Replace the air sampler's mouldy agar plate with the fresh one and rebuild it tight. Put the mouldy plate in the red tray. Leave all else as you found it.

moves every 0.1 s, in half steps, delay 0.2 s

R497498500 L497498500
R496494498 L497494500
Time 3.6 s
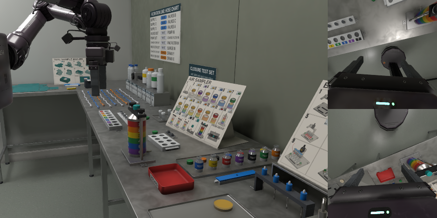C513 R449537465500600500496500600110e382460426 L423546576500600500503500400110e356463610

R496482498e504484505 L499482498e506482498
R499466498e505468503 L497466497e507464496
R499454498e505458506 L496452498e505456496
R496448498e502458509 L496446498e503454495
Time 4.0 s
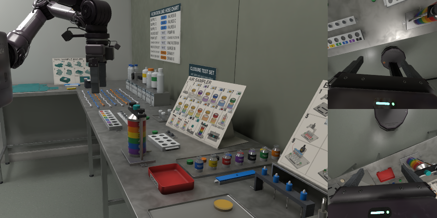C513 R449533465500600500497500600110e382459426 L423543576500600500503500400110e356461610

R496450498e504458507 L497450500e505456493
R497458500e504462505 L497458500e506458495
R499462498e505464503 L499462498e507460496
R499462498e505462503 L499460498e507460496
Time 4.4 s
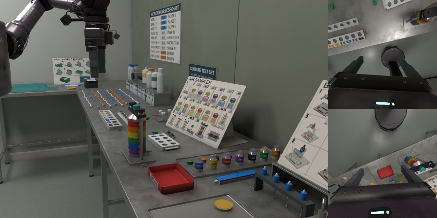C513 R448523465500600500497500600110e382449426 L423532576500600500503500400110e356451610

R499464498e505462503 L499464498e507462499
R496476498e508472501 L496476498e508470501
Re506488501
hold
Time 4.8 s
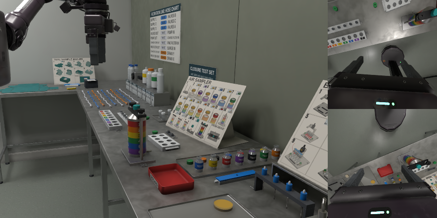C513 R449515465500600500497500600110e382440426 L423524576500600500503500400110e356443610

hold
hold
hold
B501500501
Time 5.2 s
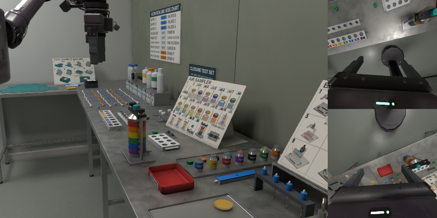C513 R449515465500600500497500600110e382438426 L423524576500600500503500400110e356441610

B506499507
B514498516
B523496526
B530495534
B536495540
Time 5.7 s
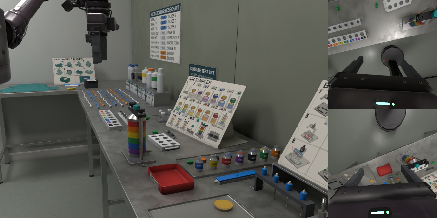C513 R451514468500600500494500600110e387438427 L423523578500600500506500400110e357441611

B541495545
B543494549
B544494550
B544495550
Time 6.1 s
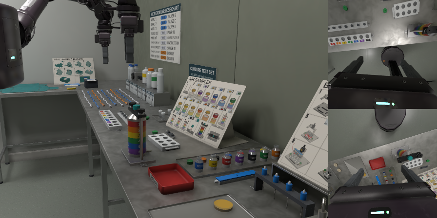C513 R472515483500600500482500598110e412438435 L431524589500600500518500402110e360441613

B542495548
B538495543
B533495537
B527496531
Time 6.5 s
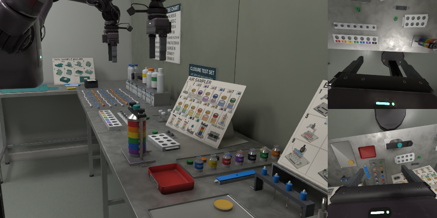C513 R493515506500600500467500594110e441438449 L436524604500600500533500406110e361441618

B520497523
B512498513
hold
hold
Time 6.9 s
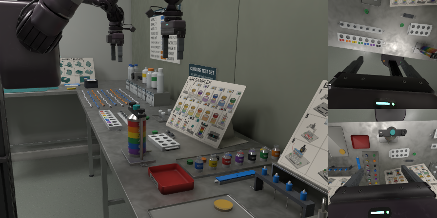C513 R505515522500600500458500591110e458438460 L438524615500600500542500409110e362441620

hold
hold
hold
hold
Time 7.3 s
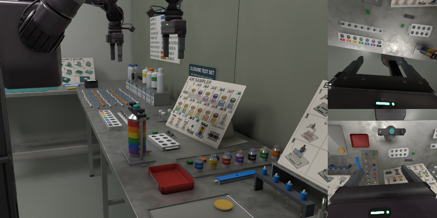C513 R504514523500600500457500590110e460438461 L437523615500600500543500409110e362441620

hold
hold
hold
R485510491500494500460
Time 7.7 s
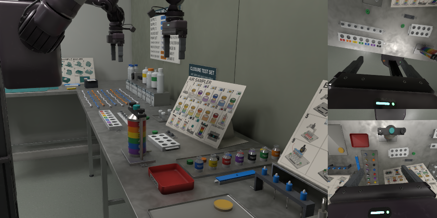C513 R505515524500600500457500590110e460438461 L438524616500600500543500410110e363441620

R474526488500488500460
R462540482500484500460
R451552478500478500500
R442558473500474500460
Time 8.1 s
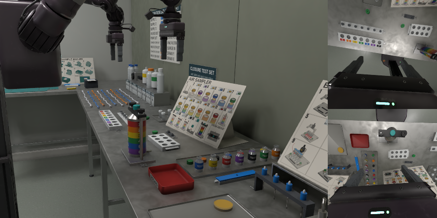C513 R502517522500600500453500588110e460439459 L438524615500600500543500410110e363441620

R439560473503472500460e507518461
R439562473503472500473e514526463
R439562473500474500500e522538467
R443558474500474500500
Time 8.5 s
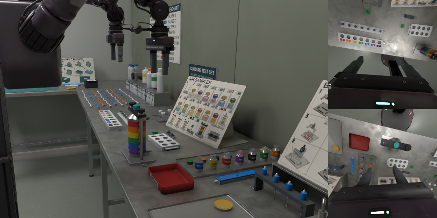C513 R491530517500600500437500578052e462443448 L438524615500600500543500410110e363441620

R449552479500476500500
R460538483500484500500
R473524489500490500500
R486510493e509512498
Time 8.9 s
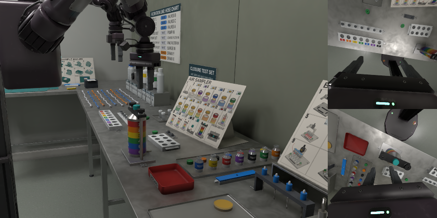C513 R478544512500600500423500564040e465449442 L438524615500600500543500410110e363441620

R495502497
L499500498
hold
hold
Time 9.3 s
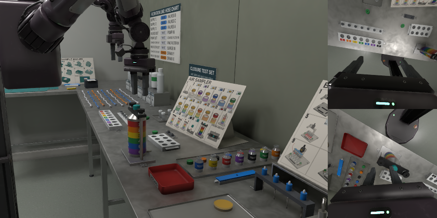C513 R475547511500600500420500560040e466451440 L438524615500600500543500410110e363441620

hold
R497498497
hold
R497498497
hold
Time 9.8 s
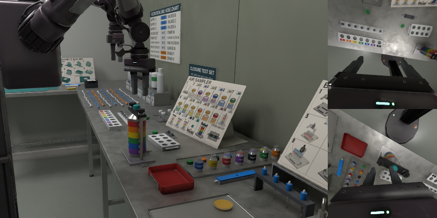C513 R475547511500600500420500560040e466451440 L438524615500600500543500410110e363441620

hold
R497512497
R499528496
R501542494e524534504
R502550493e527542504
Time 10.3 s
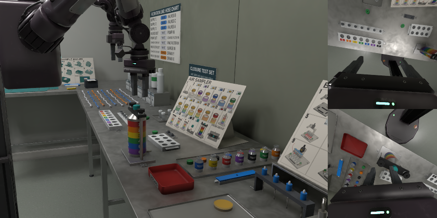C513 R475549510500600500420500560040e467452440 L438524615500600500543500410110e363441620

R502546496
R499536498
R496528498
R496520498e512520505
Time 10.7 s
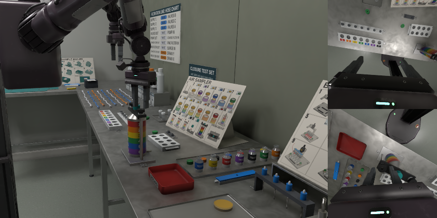C513 R476559510500600500420500561040e471459441 L438524615500600500543500410110e363441620

R499510498
hold
hold
hold
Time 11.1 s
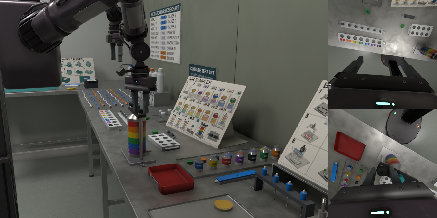C513 R475563509500600500420500560040e473462442 L438524615500600500543500410110e363441620

R497498500500500500479
hold
hold
hold
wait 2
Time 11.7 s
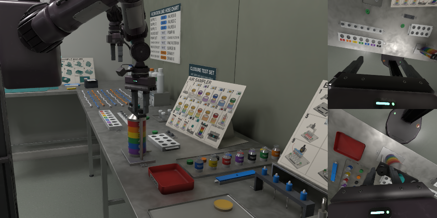C513 R475563510500600500420500560040e473462442 L438524615500600500543500410110e363441620

hold
hold
R496498498500474500500
R496500498500430500490
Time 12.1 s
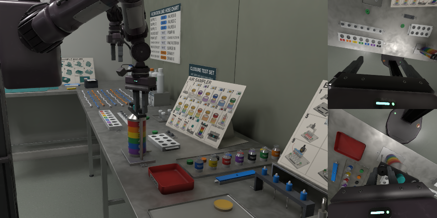C513 R476563509500600500420500561027e473462442 L438524615500600500543500409110e363441620

R496500498500402500500e503508497
R496500498500394500500
R496500498500392500500
R496500498500392500500e503502503
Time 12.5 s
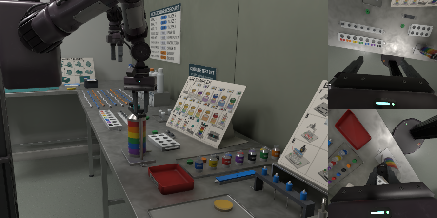C513 R476563509500600500400500510027e473463442 L438524615500600500543500410110e363441620

R496500498500392500500
R496500498500392500500
R496500498499394498500
R496500498499394498500e504508502
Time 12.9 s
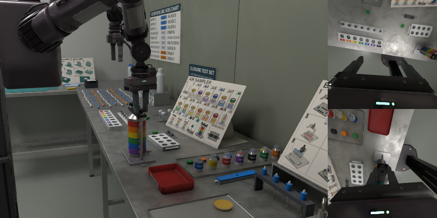C513 R476563509500600500426500433027e473463441 L438524615500600500543500410110e363441620

R496500498500394500500
R496500498500392500500
R496500498500392500500
R496500498500394500500e504506505
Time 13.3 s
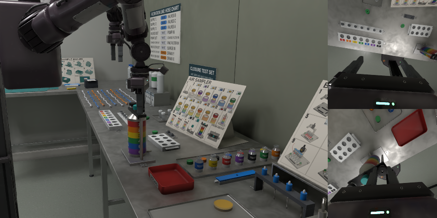C513 R476563509500600500499500400027e473463441 L438524615500600500543500410110e363441620

R496500498499394498500
R496500498499394498500
R496500498499394498500
R496500498499392498500e504508502
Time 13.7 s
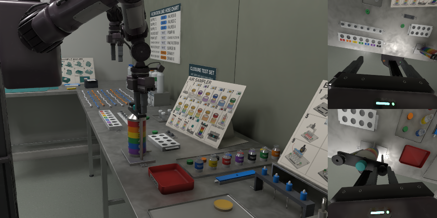C513 R476563509500600501573500432027e473462441 L438524615500600500543500410110e363441620

R496500498499392498500
R496500498499394498500
R496500498499394498500e504502507
R496500498499392498500
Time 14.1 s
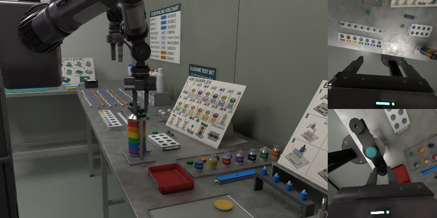C513 R476563509500600501600500508027e473463441 L438524615500600500543500410110e363441620

R496500498499394498500
R496500498499394498500
R496500498500392500510
R496500498500392500500
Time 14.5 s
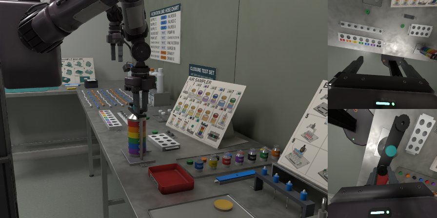C513 R476563509500600500562500578027e473462442 L438524615500600500543500410110e363441620

R496500498500418500500
R496500498500462500500
hold
hold
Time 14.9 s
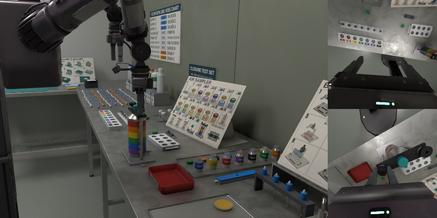C513 R475563509500600500499500600032e472460442 L438524615500600500543500410110e363441620

hold
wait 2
R497500500500546500500e503502503
R497500500500590500500
R499498498502602499500
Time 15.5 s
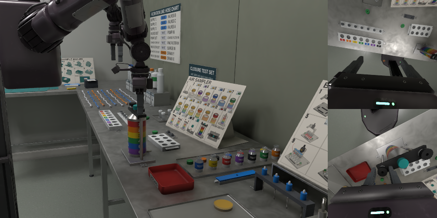C513 R475563509500600500498500600037e472460443 L438524615500600500543500410110e363441620

R499498498502604499500e505514496
R499500498500606500500
R499498498501606502500
R499498498501604502500e505512496
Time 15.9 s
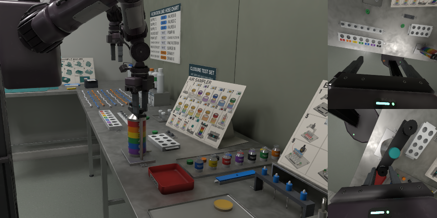C513 R475563509501600500566499575037e473463442 L438524615500600500543500410110e363441620

R499500498500604500500
R497500500500604500500
R497498500500604500500e506514501
R499498498500604500500
